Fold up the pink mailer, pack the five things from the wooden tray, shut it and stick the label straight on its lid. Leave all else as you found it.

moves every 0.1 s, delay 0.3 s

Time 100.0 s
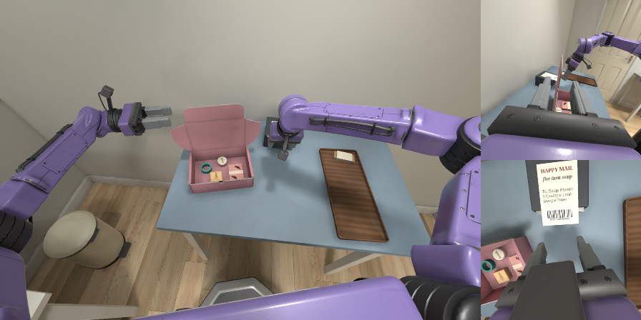C553 R541635367502595532600501492062e606564301 L447599367599501514514501401039e386592276 E492553

R573500501500508500500
R573500501500508500504
R573500501500507500500
R574502501500507499503
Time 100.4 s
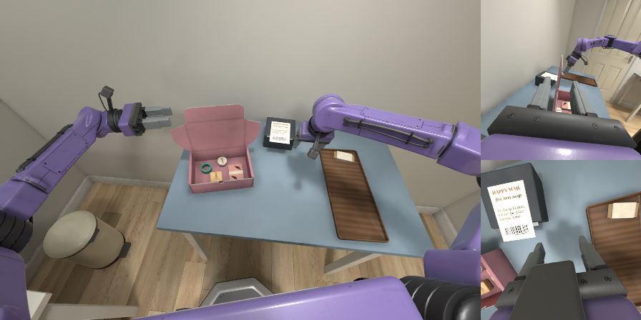C553 R565635368505595531599500483069e618567290 L447600367599501514514500401039e386593276 E492553

R573506501500507499500
R569512501500508500504
R554519501500506500500
R538523501
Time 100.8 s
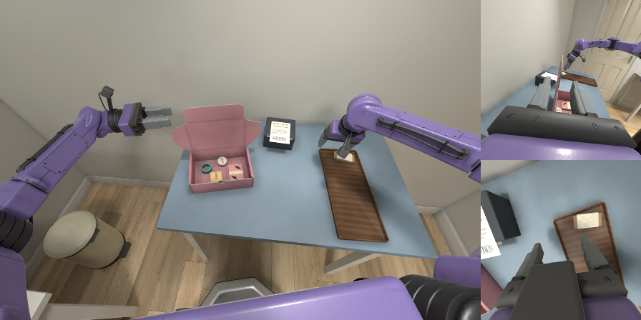C553 R589636368507595530597500475076e625569279 L447600367599501514514500401039e386593276 E492553

R520518500500502499500
R509511500
hold
hold
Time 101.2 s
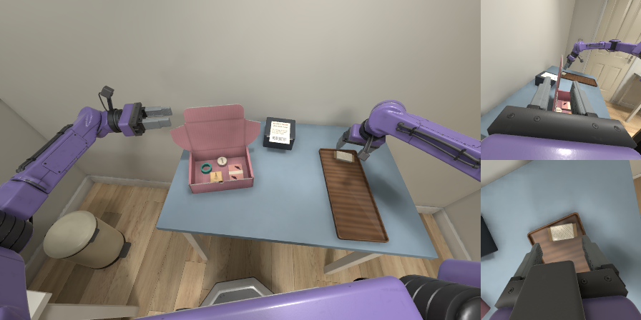C553 R603642368509595530595501470080e626571275 L447600367599501514514500401039e386593276 E492553

hold
R498507499493500503503e496502510
R496516497485500505507e489500522
R494524495477500507500e482501534
R493526495475500508500
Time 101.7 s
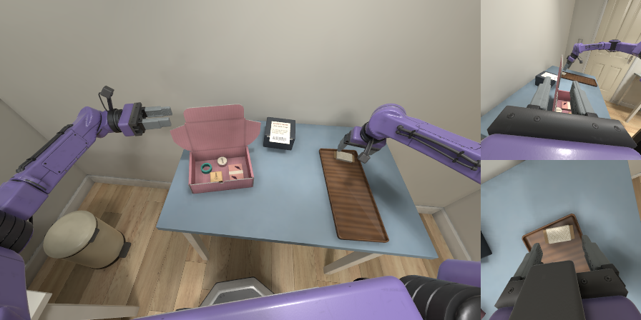C553 R604643368509595530595500470080e626572276 L447600367599501514514501401039e386593276 E492553

R494523497481500506500
R496520498
R498517500
R500514502
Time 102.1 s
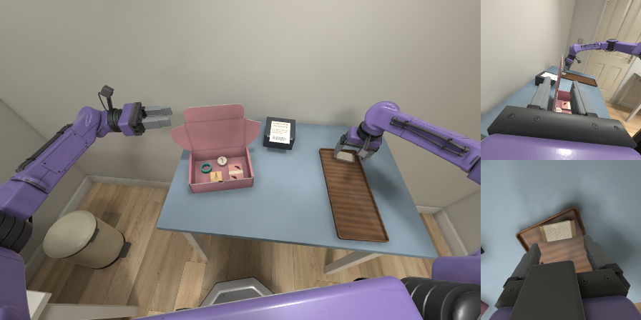C553 R602650367502600507595500470087e620572286 L447599367599501514514500401039e386592276 E492553

R501511505
R502508507
R501505507
R502503506500500500487
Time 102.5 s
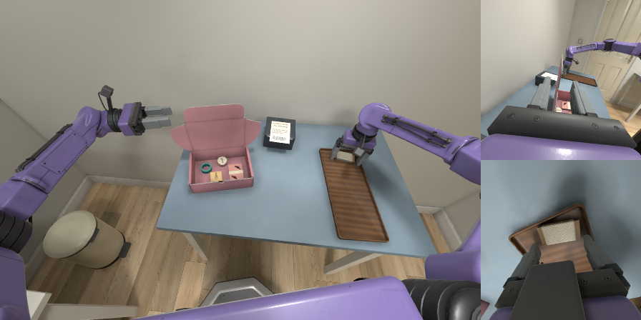C553 R602655367500600501595500470087e618573290 L447599367599501514514501401039e386592276 E492553

hold
hold
hold
R500500500500500500496
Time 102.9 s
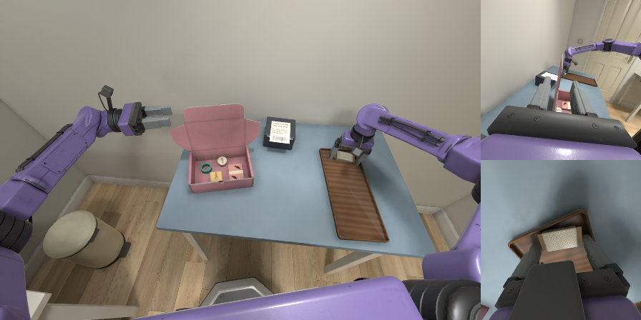C553 R602657369500600501595500470077e617573292 L447599367599501514514500401039e386592276 E492553

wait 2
R500486500
R499470500
R494452499500496500500
R487443497500491500500e506486492
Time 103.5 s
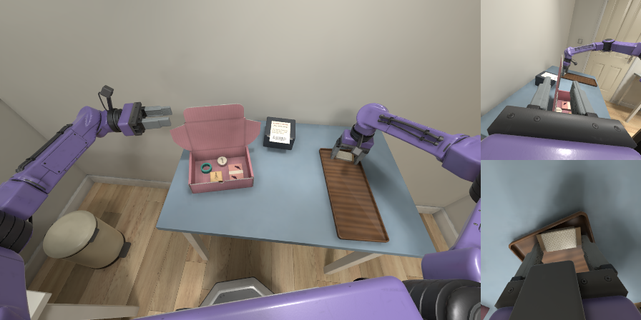C553 R602657370500600501595500470077e617573292 L447599367599501514514500401039e386592276 E492553

R472447493500481500500e505489493
R457458490499471500500
R445473489499463500500
R440486488499458500500
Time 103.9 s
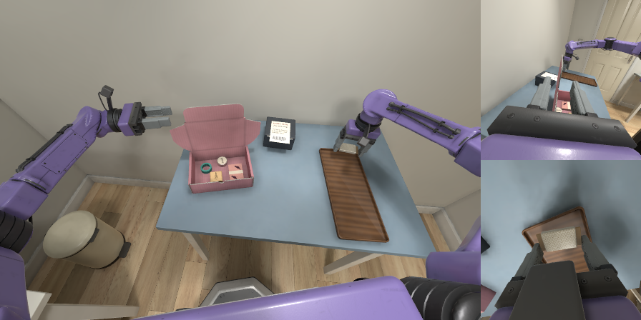C553 R599641369500600501597500478077e619569289 L447599367599501514514501401039e386592276 E492553

R437494487500457500500
R436498486500456500500
R436500486500456500500e486499516
R436500487500456500500e483501519
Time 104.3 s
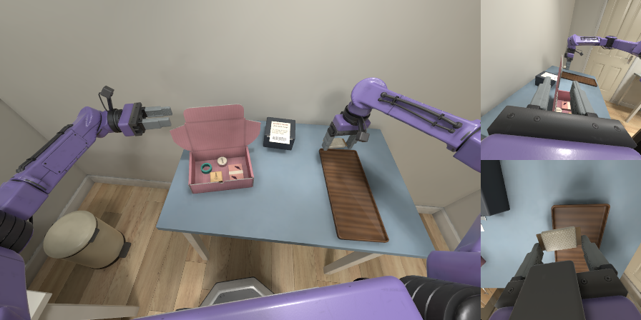C553 R580634365500600500598500521077e617567291 L447600367599501514514500401039e386593276 E492553

R436501487500456500500e480502521
R435500487500457500500e478502522
R434500487500457500500
R431500488500458500500
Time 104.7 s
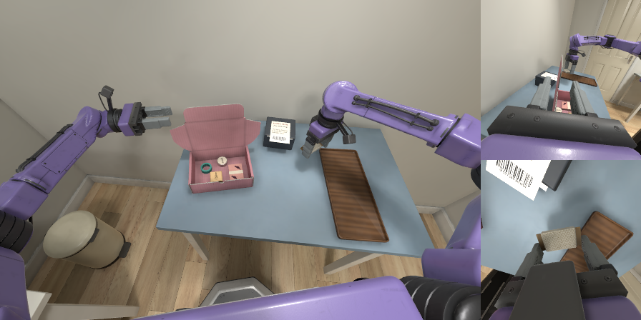C553 R560634361500600501576499565077e612566296 L447599367599501514514500401039e386592276 E492553

R429500489500461501500
R428501491500464501500e458503528
R428501493500468500500e454505527
R428502494500471500500e449506526
